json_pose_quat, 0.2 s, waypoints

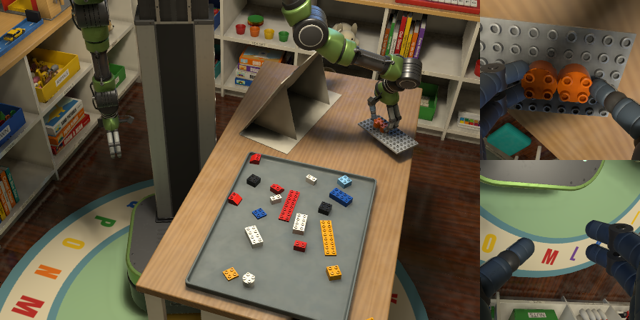R -79 -252 627, 38 8 -92, 90 19 39, 45, tips 0 -32 145, 12 30 147, -12 30 147. L 65 682 850, 2 2 -100, -87 -49 -3, 53, tips 0 35 145, 12 -35 146, -12 -36 146. Base. Camera 1564 119 1989, -76 4 -65, 5 100 1
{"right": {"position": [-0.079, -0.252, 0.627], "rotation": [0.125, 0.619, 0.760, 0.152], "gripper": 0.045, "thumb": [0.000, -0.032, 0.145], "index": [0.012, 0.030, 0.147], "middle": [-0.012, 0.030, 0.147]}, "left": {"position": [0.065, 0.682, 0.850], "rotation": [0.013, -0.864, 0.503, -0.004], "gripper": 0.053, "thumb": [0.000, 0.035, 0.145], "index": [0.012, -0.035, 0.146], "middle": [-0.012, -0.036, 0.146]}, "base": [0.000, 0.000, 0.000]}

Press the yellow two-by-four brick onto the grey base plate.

{"right": {"index": [0.012, 0.031, 0.147], "middle": [-0.012, 0.031, 0.147]}, "left": {"position": [0.086, 0.660, 0.842], "rotation": [0.013, -0.944, 0.331, -0.007], "gripper": 0.038, "thumb": [0.000, 0.006, 0.136], "index": [0.012, -0.010, 0.139], "middle": [-0.012, -0.009, 0.139]}}
